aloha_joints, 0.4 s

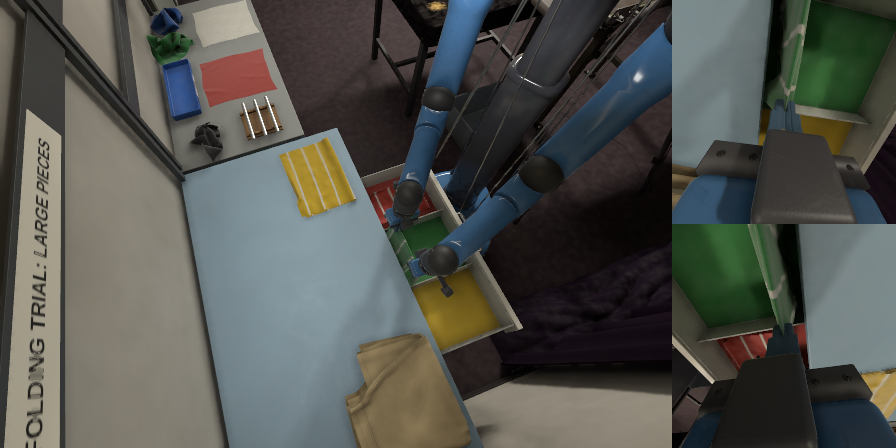R joints -22 15 75 0 -89 -39, 493 -49 838, 0 0 -100, 88 -48 1, 3. L joints -10 29 52 12 -85 -110, 564 82 837, -10 -19 -98, -88 48 -1, 3. Torso joints 780. Base. Camera 923 110 1826, -28 -30 -91, -67 74 -4
[-0.177, 0.499, 0.911, 0.211, -1.478, -1.925, 0.04, -0.387, 0.254, 1.306, -0.007, -1.557, -0.683, 0.04, 0.780, 0.000, 0.000, 0.000]

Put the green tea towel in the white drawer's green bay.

[-0.159, 0.408, 0.976, 0.222, -1.403, -1.961, 0.00, -0.443, 0.206, 1.288, -0.047, -1.460, -0.624, 0.00, 0.780, 0.000, 0.000, 0.000]
